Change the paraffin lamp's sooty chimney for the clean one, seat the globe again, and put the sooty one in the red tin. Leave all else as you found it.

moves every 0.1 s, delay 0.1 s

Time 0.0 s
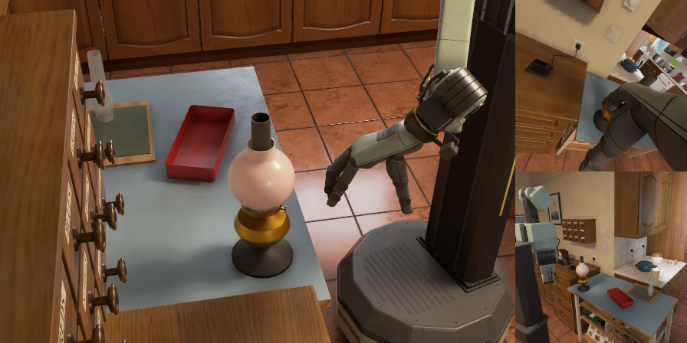C538 R551711503496599490402497518115t519487648i527625649m505626650r484626645e600703577

hold
R500498500
R500493500e500493500
R500486500e500485501
R500480500e500480500
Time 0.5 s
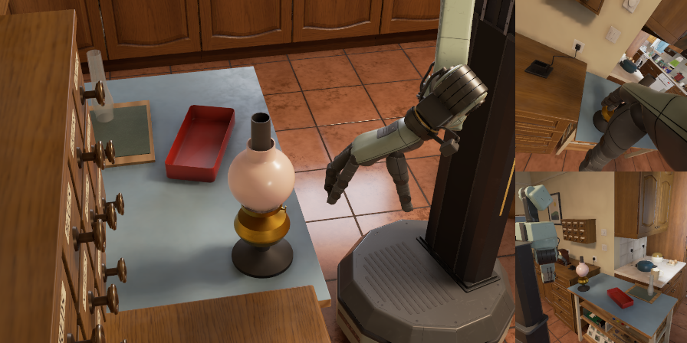C538 R551709503496599490402497518115t519487648i527625649m505626650r484626645e600702577

R500476501e500478499
R500474501e500477498
R500476500e500478499
R500479500e500480500
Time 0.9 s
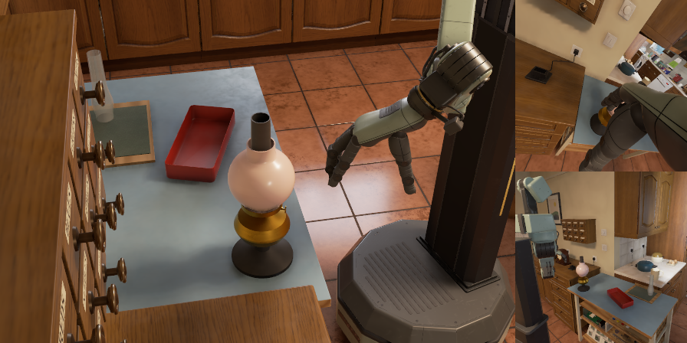C538 R551698503496599490402497518115t519487648i527625649m505626650r484626645e600692577

R500480500e500480500
R500481500e500480500
R500480500e500480500
R500481500e500481501
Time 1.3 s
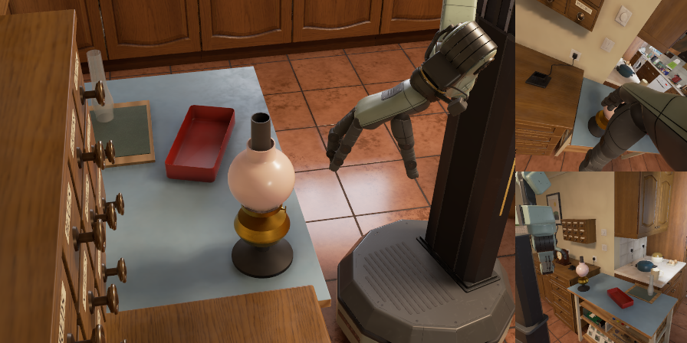C538 R551689503496599490402497518115t519487648i527625649m505626650r484626645e600683577

R500481500e500481501
R500480500e500480500
R500482500e500481501
R500488501e501484503
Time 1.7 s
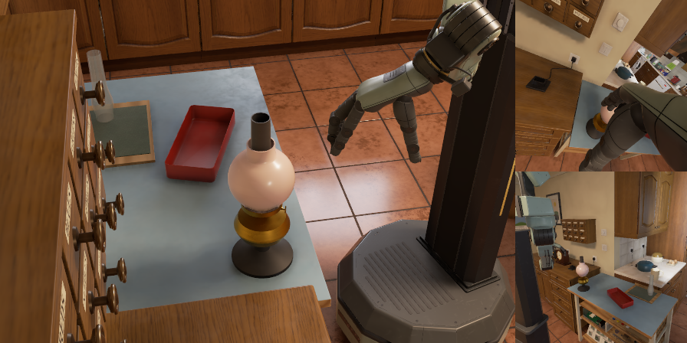C538 R551680503496599490402497518115t519487648i527625649m505626650r484626645e600674577

R500495501
R500499500
hold
hold
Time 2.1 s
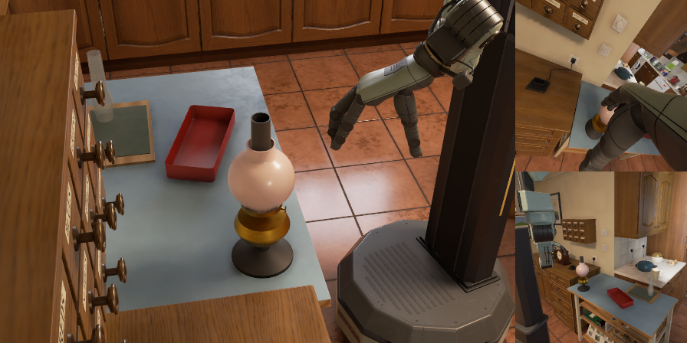C538 R551678503496599490402497518115t519487648i527625649m505626650r484626645e600670577

hold
R493497507498500500500t500501500i500499500m500499500r500499500
R485495514496499500500t500504501i500495501m500495500r500495500
R477493521495499500500t500508501i500493501m500492500r500492500
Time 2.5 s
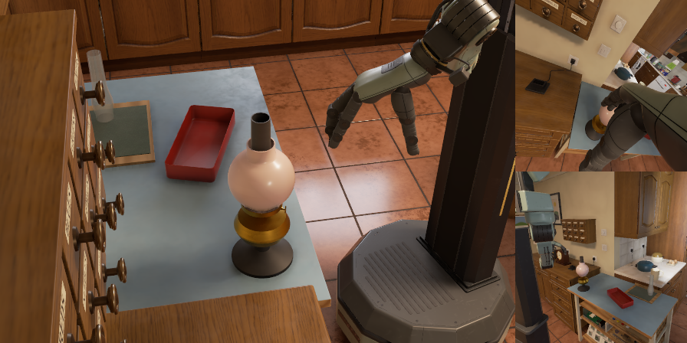C538 R549677505496599488402498518115t519488648i527624649m505625650r484625645e599671578

R469491528493499501500t500508501i500491500m500490500r500490500
R466490531492498501500i500496500m500495500r500495500
R465490532492498501500t500504500i500496500m500495500r500495500
R464491532492499501500t500504500i500496500m500496500r500496500
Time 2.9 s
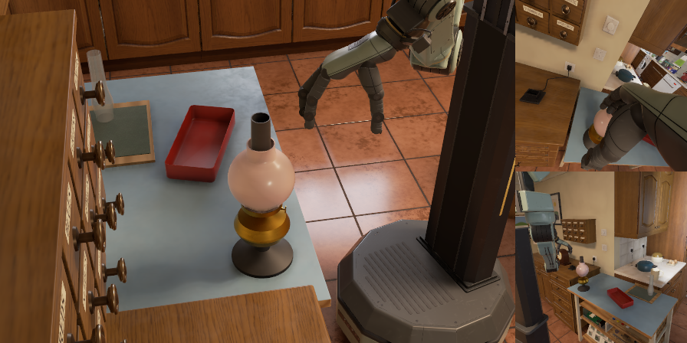C538 R535673517495597477401499515099t520497649i527615650m505615650r484615645e593677586

R464492533492499501500t500504500
R465493533491499501500t500507501i500497500m500498500
R465496534491499501500t500500499i500500499
R465499534492499501500t500503500i500498500m500498500
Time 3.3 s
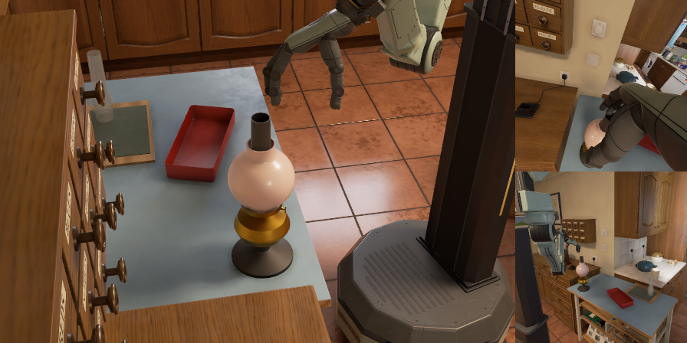C538 R519670531495593464401499513088t520503649i527610650m505611650r484612645e584682597

R465503534492499501500t500498499i500501500m500499500
R468509531492499501500m500501500
R473514526492499501500m500501500
R482516516494499501500
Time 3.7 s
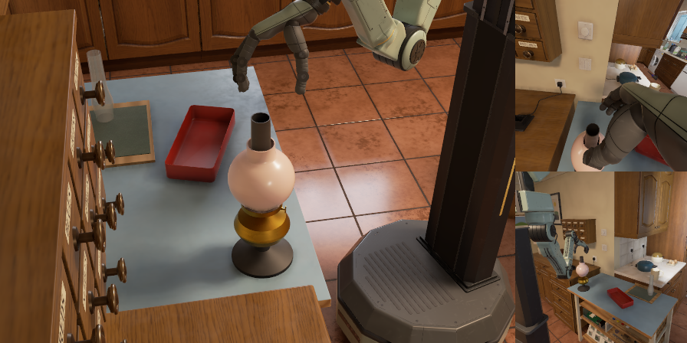C538 R504672544495588453401500511090t520502648i527610650m505611650r484612645e578688611

R491515507497499500500
R498509501499500500500
hold
hold
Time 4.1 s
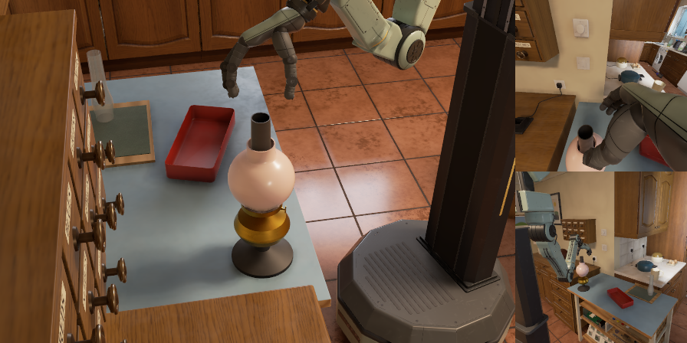C538 R501677547495586449400500510090t520502648i527611650m505611650r484612645e579691618

hold
hold
hold
R499510497t500505500i500496500m500496500r500497500
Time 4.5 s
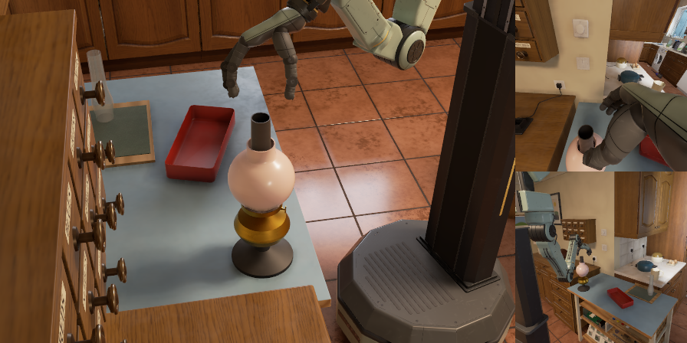C538 R501677547495586449400500510090t520502648i527611650m505611650r484612645e579691618

R499521493t500507500i500495500m500495500r500495500
R499531490t500507500i500495500m500495500r500495500
R499537488t500506500i500495500m500495500r500495500
R499539488t500506500i500495500m500495500r500495500
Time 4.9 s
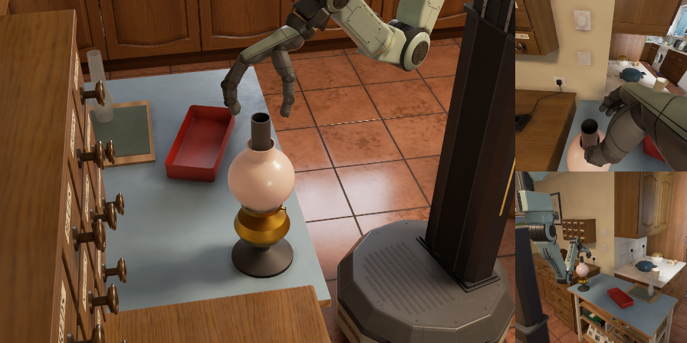C538 R500688544495586449400500510078t520509648i527605650m505606650r484607645e582693620

R499538489t500505500i500495500m500495500r500495500
R500529491499500501500t500505500i500495500m500495500r500495500
R500519494t500505500i500495500m500495500r500495500
R500509497i500495500m500495500r500495500
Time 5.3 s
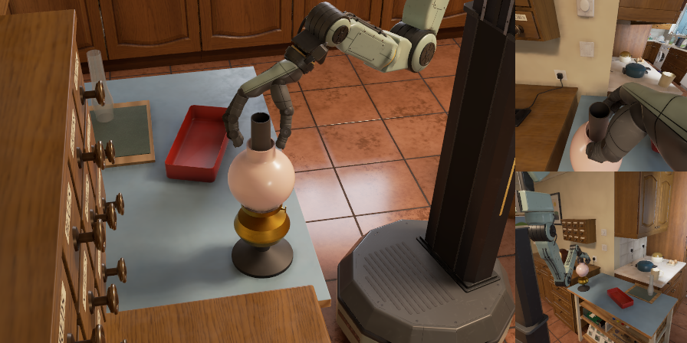C538 R500702539495586449400500510065t520515648i527598650m505599650r484600645e587696623

R500503499t500499500i500495500m500495500r500495500
Ri500495500m500495500r500495500
Ri500495500m500495500r500495500
Ri500495500m500495500r500495500
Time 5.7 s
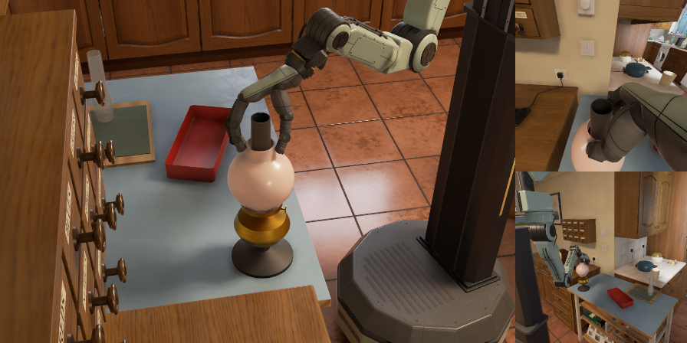C538 R500704539495586449400500510058t520515648i527592650m505593650r484593645e588696623

Ri500495500m500495500r500495500
Ri500495500m500495500r500495500
Ri501500500m500495500r500495500
Rt500508500i500498500m500499500r500495500
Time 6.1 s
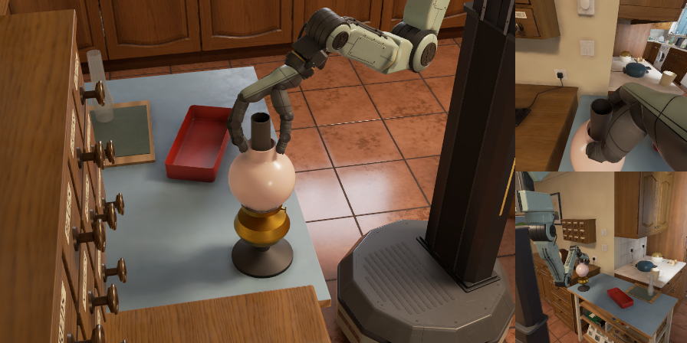C538 R500704539495586448400500510054t520514648i527587650m505587650r484587645e588696623

Rt500518499i500493499m500498499
Rt501526496i499487497m500494497
Rt501527495i500486496m500492497r500496499
R500499500t501528495i500484496m500490497r500495499
R500491500501500499500t501527495
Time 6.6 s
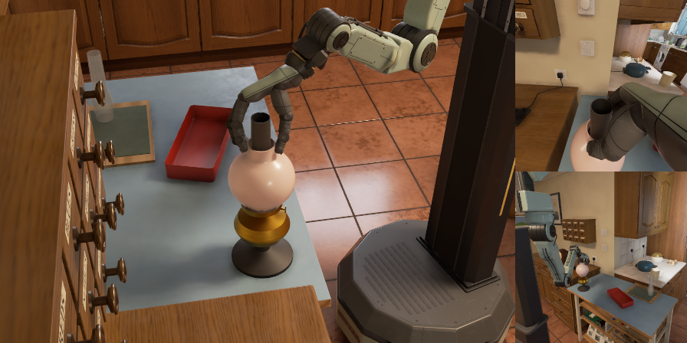C538 R500703539494586449400499510050t520518649i527587650m505588650r484585646e588696623

R500481499503500499500
R500472499503500500500
R500466500502500500500
R500458500i499486497m501489497r500498500
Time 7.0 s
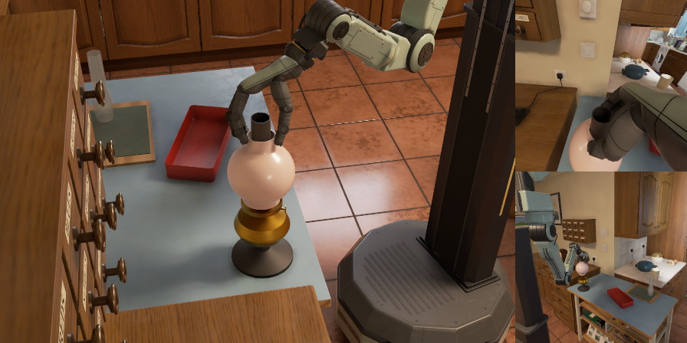C538 R500697539495587452400500510049t519519649i528585649m505588650r484580645e585694620

R500451501
R499447501
R499445500
R500445500
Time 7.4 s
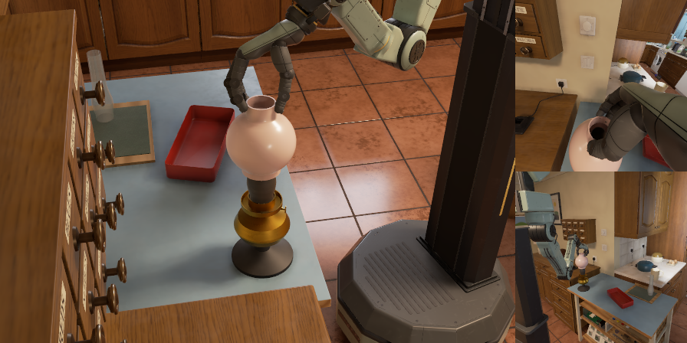C538 R500676539495588452401500510049t519519649i528585650m505588650r484579645e577687612

R500446500
R499446501
R496449502500501500500
R487461503500503500500
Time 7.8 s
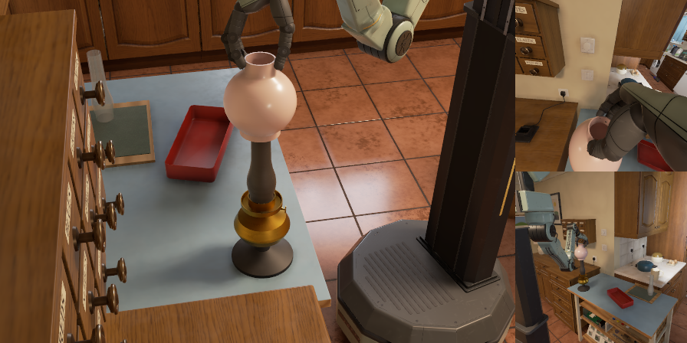C538 R500653539495588452401500510049t519519649i528585650m505588650r484579645e567676601

R475476505500503500500
R464495508500504500500
R457512510500505500500
R458526511500505500500
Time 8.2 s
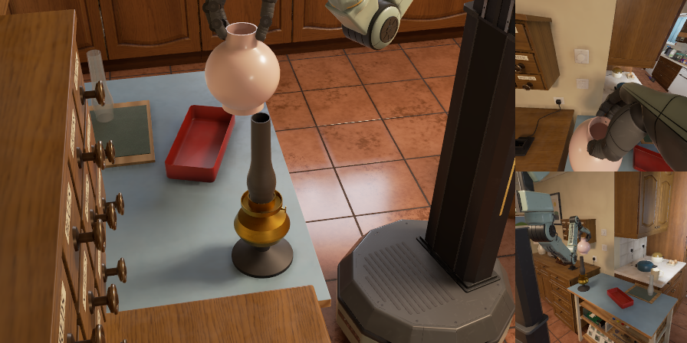C538 R489642541493588453401500515049t519519649i528585650m505588650r484578645e558666598

R463534512500505501500
R469539511499506501500
R473543510499506501500
R476546510500505501500
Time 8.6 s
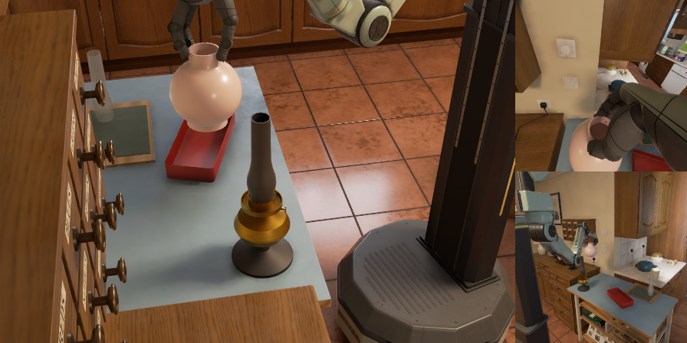C538 R472656545490588454403501523049t519519649i528585650m505588650r484578645e556670605

R478548510500505501500
R480549510499506501500t503527495
R484549509499506501500
R487550508500506501500
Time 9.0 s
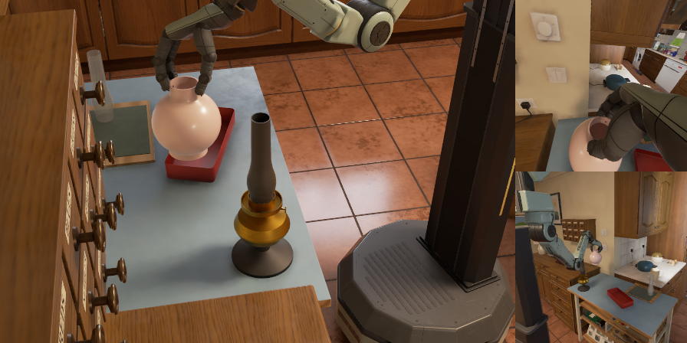C538 R461677549486588455405500530049t520519649i528585650m505588650r484578645e559676611

R489551508500506501500
R490552508500505501500
R492552507500505501500
R494552507500506501500
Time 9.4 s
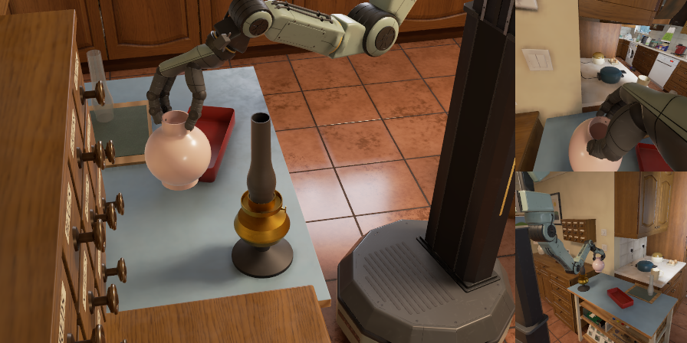C538 R455700553482588456407500538049t520519649i528585650m505588650r484578645e563681616

R496553506500506500500
R497552504499505500500
R498552504500505501500
R500546503500505501500
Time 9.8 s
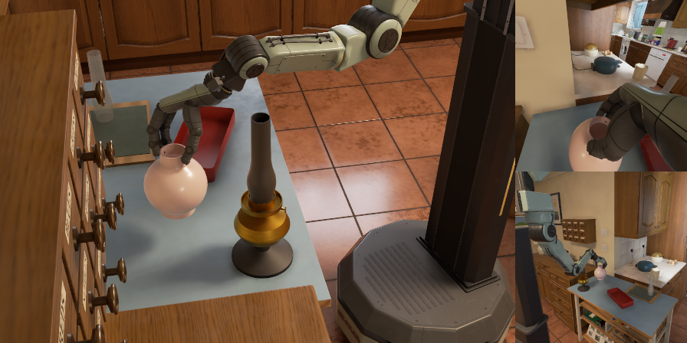C538 R452723555479588457411500545049t520519649i528585650m505588650r484578645e565683617

R501536501
R502524501500502500500
R502515501
R502510500
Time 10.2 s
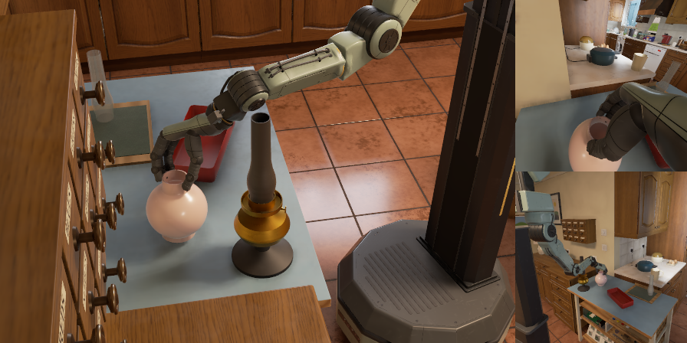C538 R452740557477588459413500549049t520519649i528585650m505588650r484578645e565683617

R501508500
R500504500
R501504501500500500500
hold
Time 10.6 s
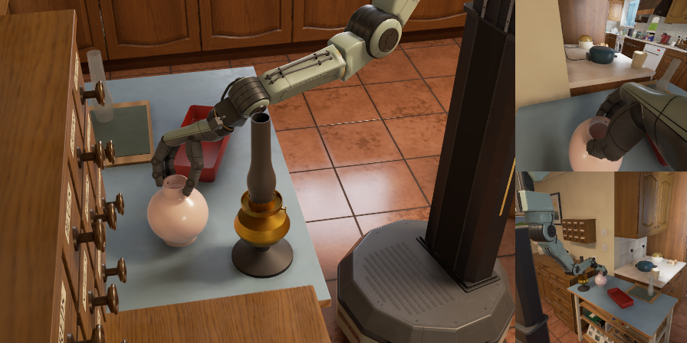C538 R452743556476588459413500550049t521519649i528585650m505587650r484578645e564682616

hold
R501504500t500514498i499493499m501495499
Rt499500500i500499500m500499500
Rt500499500i500501500m500501500r500501500
R501503501
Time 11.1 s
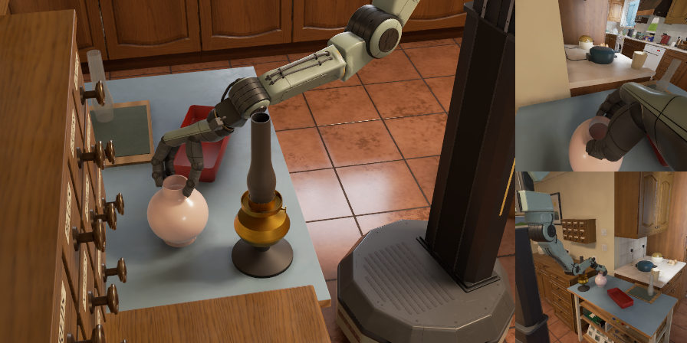C538 R452743556476588459413499550051t521517649i528586650m505588650r484578645e564682616

Rt500501500i500501500m500501500r500502500
Rt499500500i500501500m500501500r500502500
Rt499496500i500505500m500505500r500506500
Rt498493500i499512500m500509500r500513500
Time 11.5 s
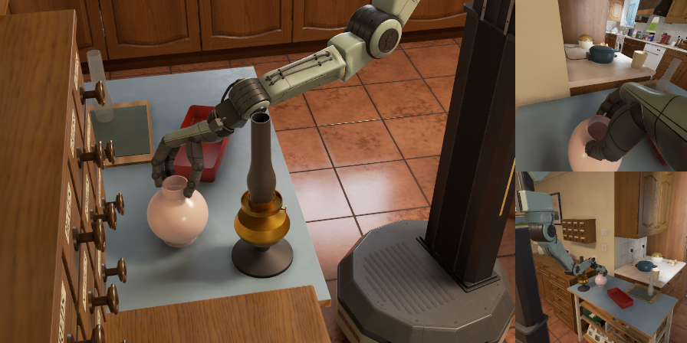C538 R452744556476588459413500550055t522515649i528589650m505590650r484581645e564682616

R503494504t498491500i499513500m500511500r500518501
R507486510t498496500i499508500r500515501
R513478514t499501500
R519472515t500503500
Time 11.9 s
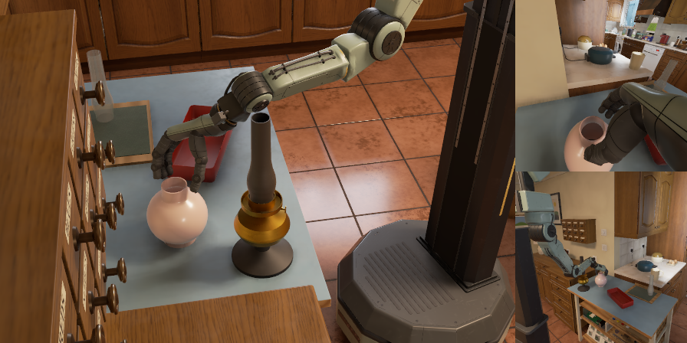C538 R454740559476588459413500550075t520508649i527602650m505601650r484600646e567685618

R524469513500499500500
R529466509501498499500t500501500
R532464504
R534462501
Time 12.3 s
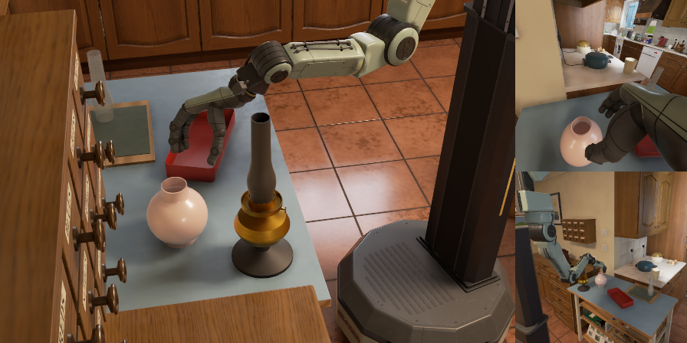C538 R466725565476588459413499549072t520510649i527602650m505601650r484602646e576692624

R535461499500498499500
R536461496
R535460493501498499500
R533460489501498499500
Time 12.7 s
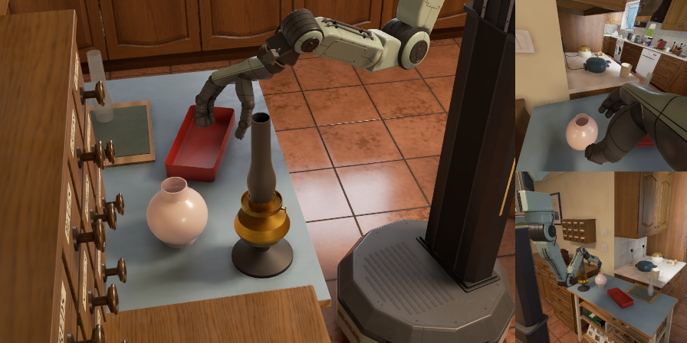C538 R482707564477588458412500547072t520510649i527602650m505601650r484602646e584695626

R532460485501498499500
R531460481501498499500
R528461479
R525463476501498499500
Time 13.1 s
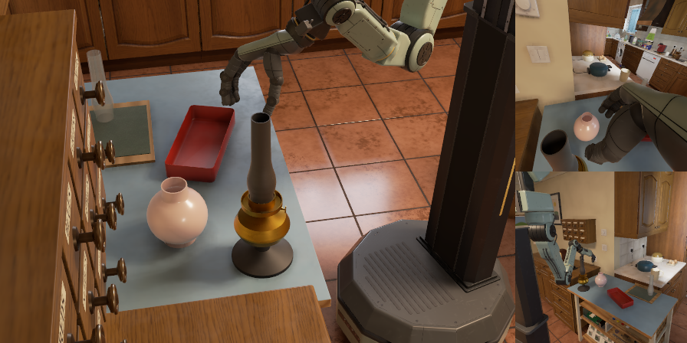C538 R496690557478589459411499545072t520510649i527602650m505601650r484602646e585694620

R521467474
R513478478500499499500
R507488484
R502495492500499499500
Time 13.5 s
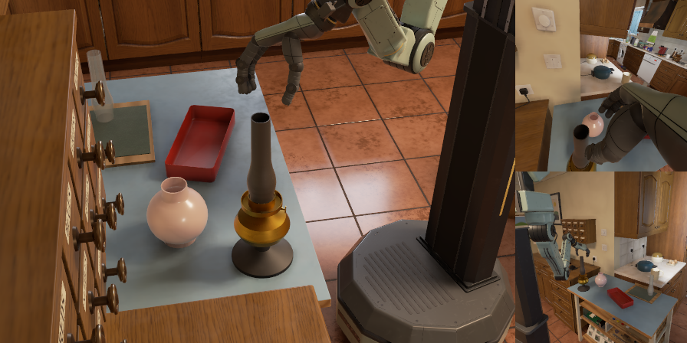C538 R504678548479589459410499544072t520510649i527602650m505601650r484602646e583689610

hold
hold
hold
R499508497t500502500i500498500m500497500r500498500
